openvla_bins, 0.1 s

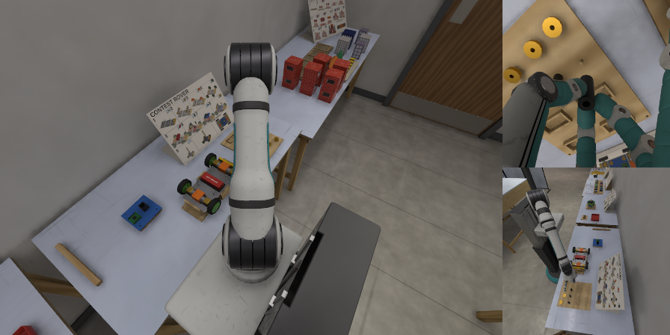R -5 -135 1040, 0 58 81, -82 -47 33, 11, tips 0 -13 146, 100 -32 140, 8 11 146, -8 11 147, -89 -29 145. Base. Camera 1735, 0 -59 -81

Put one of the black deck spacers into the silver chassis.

122 131 116 129 132 133 0 128 128 128 128 128 128 128 128 128 128 128 128 128 128 128 128 128 128
